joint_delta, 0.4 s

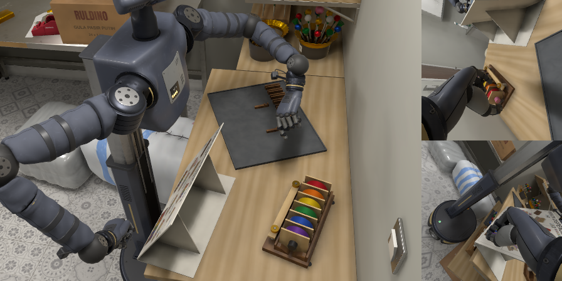R joints 65 120 -130 120 128 -51 -157, 65 -380 99, 18 19 -97, -37 92 12, 0, tips 15 40 125, 17 50 125, 7 44 72, -10 40 64, -21 39 58. L joints 51 55 -63 109 98 -58 -85, 470 140 193, 39 -20 -90, 44 90 0, 40, tips 15 -9 124, 15 -84 126, 6 -44 74, -10 -40 66, -21 -39 60. Torso joints 845. Base. Camera 569 -931 1170, -25 67 -69, 95 31 -4

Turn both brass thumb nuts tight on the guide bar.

R447350443595447725608500t500503499i500500500m500500500r500500499l500500500 L501500500499501499500501t499500500i500499500m500500500r500500499l500500500 T499 B500500500
